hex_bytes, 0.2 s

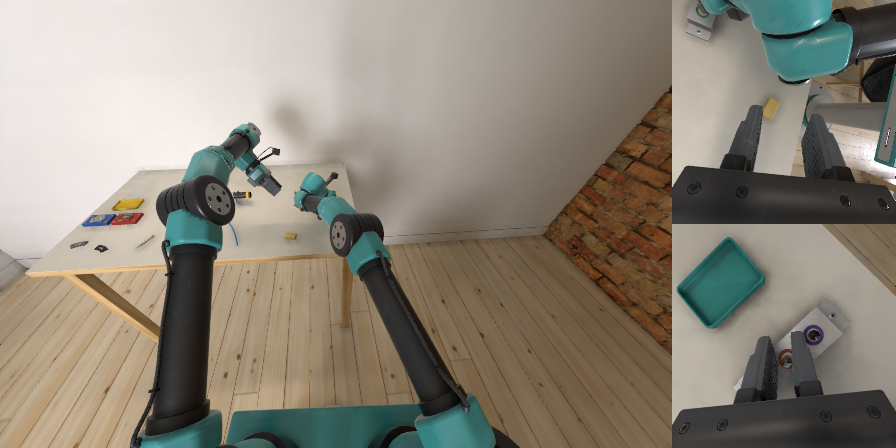R -34 640 851, 29 82 50, 86 0 -50, 17. L -228 478 715, 64 75 -15, 17 -34 -93, 40. Camera 687, 0 68 74, 100 0 0

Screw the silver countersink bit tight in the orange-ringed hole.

7FD7F37FA8FF802699D2280080080080080080091B
